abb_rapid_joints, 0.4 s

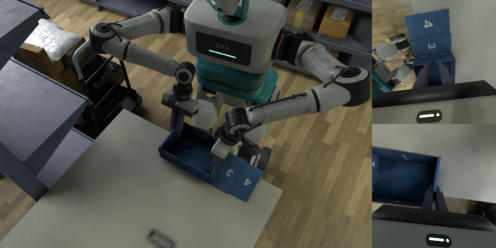R joints 108 26 -106 129 -106 82 -68, 400 -82 870, 41 -5 -91, -12 -99 0, 8. L joints 120 36 -118 103 120 -66 139, 444 115 910, -2 -21 -98, 99 -12 1, 31. Torso joints 280. Base. Camera 946 321 1879, -49 -31 -81, -44 89 -8
T_ROB_R: MoveAbsJ [107.8,25.5,-106.1,128.9,-105.8,81.8,-68.2], vmax, fine, tool0;
T_ROB_R: g_MoveTo 8.4;
T_ROB_L: MoveAbsJ [120.0,36.1,-118.3,103.1,119.8,-66.4,139.0], vmax, fine, tool0;
T_ROB_L: g_MoveTo 31.2;
Set_torso [279.8];
Set_base [0.0,0.0,0.0];

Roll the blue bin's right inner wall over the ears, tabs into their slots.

T_ROB_R: MoveAbsJ [107.4,25.2,-106.4,128.2,-105.5,81.7,-68.5], vmax, fine, tool0;
T_ROB_R: g_MoveTo 4.7;
T_ROB_L: MoveAbsJ [119.3,25.2,-114.9,90.2,127.5,-73.2,137.4], vmax, fine, tool0;
T_ROB_L: g_MoveTo 0.1;
Set_base [-0.1,0.0,0.0];
